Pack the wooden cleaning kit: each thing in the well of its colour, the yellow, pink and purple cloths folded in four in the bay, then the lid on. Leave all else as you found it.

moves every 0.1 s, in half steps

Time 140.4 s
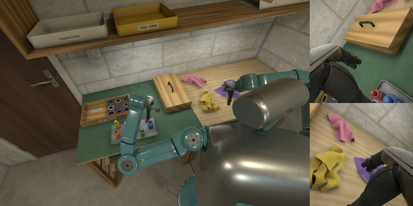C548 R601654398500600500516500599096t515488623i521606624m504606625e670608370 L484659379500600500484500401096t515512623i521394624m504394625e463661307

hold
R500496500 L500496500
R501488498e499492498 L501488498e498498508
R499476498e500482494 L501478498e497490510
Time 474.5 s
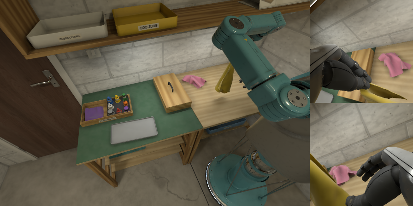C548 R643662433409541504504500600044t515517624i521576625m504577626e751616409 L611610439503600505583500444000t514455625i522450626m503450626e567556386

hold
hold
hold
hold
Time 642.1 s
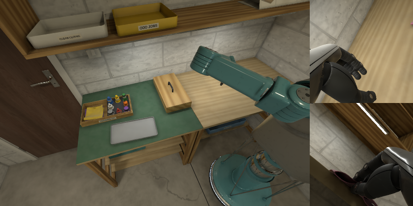C548 R703697407477544587489410543000t516540625i524551626m504550625e762644368 L605655434500600500466500406037t515479624i521427625m504427626e545574370

R499486504494500498500
R498482506490500497500
R495480509485500496500
R497480512482500497500
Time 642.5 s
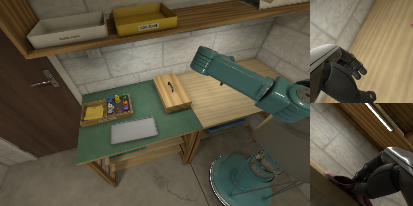C548 R703693408479552583487415550000t516540625i524551626m504550625e766640369 L605655434500600500466501406037t515479624i521427625m504427626e545574370

R496480515478500496500
R495480519475500493500
R492480521473500493500
R492480523473500493500
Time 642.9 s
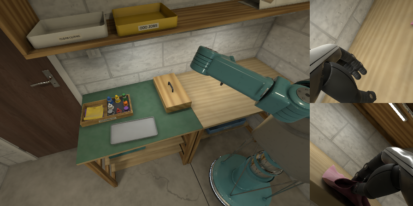C548 R702690412482568571484427566000t516540625i524551626m504550625e772634373 L605655434500600500466501406037t515479624i521427625m504427626e545574370

R492480523473500493500
R492480523472500495500
R492480523472500495500
R492480523473498493500
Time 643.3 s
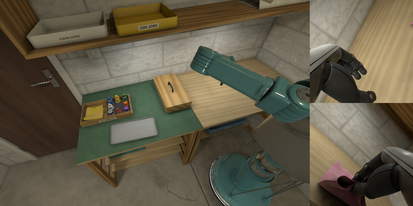C548 R700686416486582556480443579000t516540625i524551626m504550625e776627376 L605655434500600500466500406037t515479624i521427625m504427626e545574370

R491478525473498493500
R491478527473500493500
R488476528475500493500
R488474530477500494500
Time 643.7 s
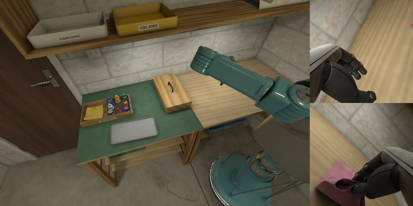C548 R698681421490592539477460589000t516540625i524551626m504550625e777622381 L605655434500600500466500406037t515479624i521427625m504427626e545574370

R485470531478500496500
R485468533480500497500
R484468535481500495500
R482468535483500495500
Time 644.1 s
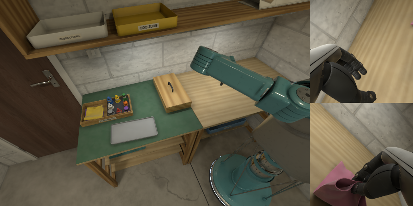C548 R695675428494597525476474594000t516540625i524551626m504550625e776618388 L605655434500600500466500406037t515479624i521427625m504427626e545574370

R481466534483500495500
R482466535481500495500e481484540
R482468535483500495500e480482542
R482466535483500495500e478486537
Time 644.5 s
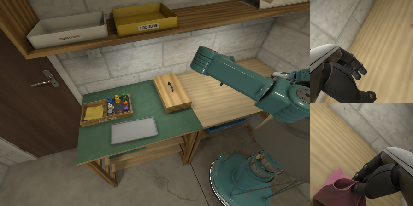C548 R691668435497599512475488596000t516540625i524551626m504550625e772615396 L605655434500600500466500406037t515479624i521427625m504427626e545574370

R481466532485500496500e477490533
R480464530488500497500
R479464525490500497500
R479464523492500498500
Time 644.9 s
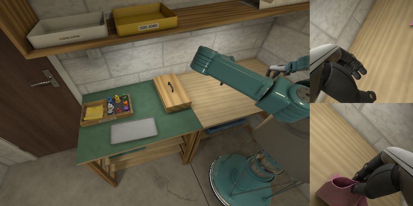C548 R686660441500600503475497597000t516540625i524551626m504550625e766613403 L605655434500600500466500406037t515479624i521427625m504427626e545574370

R478464521
R476462520
R476460519
R476460520498502499500
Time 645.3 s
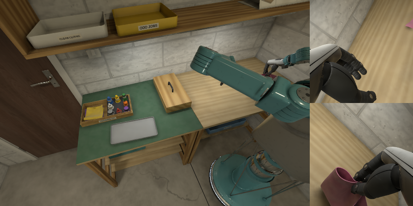C548 R681652445500600502475498597000t516540625i524551626m504550625e761612408 L605655434500600500466500406037t515479624i521427625m504427626e545574370

R476462520
R476462519
R476462519
R476462519
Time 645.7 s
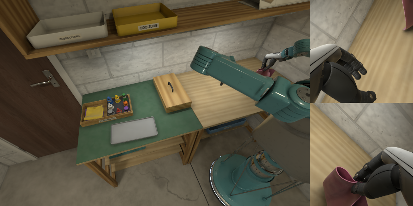C548 R676643449500600501475499597000t516540625i524551626m504550625e754610413 L605655434500600500466500406037t515479624i521427625m504427626e545574370

R476462519498500499500e473480524
R476462519
R477460517
R477460515
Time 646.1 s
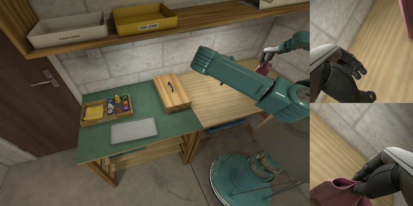C548 R671635453500600500476500597000t516540625i524551626m504550625e748606418 L605655434500600500466500406037t515479624i521427625m504427626e545574370

R478460511
R481460507
R483458502
R484458500
